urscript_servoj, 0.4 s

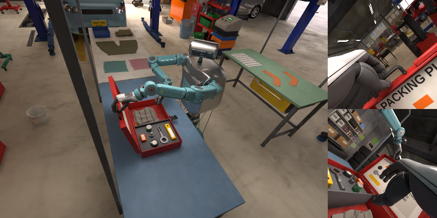R joints 93 22 -107 127 -14 -62 98, 449 98 187, 50 50 -71, 50 50 71, 50, tips 15 14 124, 21 79 125, 4 79 125. L joints 125 32 -108 48 87 -40 23, 781 317 398, 46 0 -89, -89 0 -46, 11, tips 15 -31 124, 21 -58 125, 4 -56 125. Torso joints 258. Base. Camera 821 984 1030, -32 -66 -68, -93 35 9
servoj([1.6169, 0.3880, -1.8596, 2.2213, -0.2435, -1.0788, 1.7161]) # right
rq_move(122) # right
set_thumb([0.015, 0.014, 0.124]) # right
set_index([0.021, 0.079, 0.125]) # right
set_middle([0.004, 0.079, 0.125]) # right
servoj([2.1745, 0.5513, -1.8821, 0.8365, 1.5255, -0.6898, 0.4019]) # left
rq_move(225) # left
set_thumb([0.015, -0.031, 0.124]) # left
set_index([0.021, -0.058, 0.125]) # left
set_middle([0.004, -0.056, 0.125]) # left
set_torso([0.258])
set_base([0.000, 0.000, 0.0000])

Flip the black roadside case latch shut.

servoj([1.6166, 0.3873, -1.8593, 2.2221, -0.2433, -1.0803, 1.7161]) # right
rq_move(121) # right
set_thumb([0.015, 0.013, 0.124]) # right
set_index([0.021, 0.080, 0.125]) # right
servoj([2.2005, 0.5900, -1.8978, 0.9165, 1.4892, -0.6959, 0.4587]) # left
rq_move(255) # left
set_thumb([0.015, -0.035, 0.123]) # left
set_index([0.021, -0.052, 0.125]) # left
set_middle([0.004, -0.052, 0.125]) # left
set_base([0.000, 0.000, -0.0002])
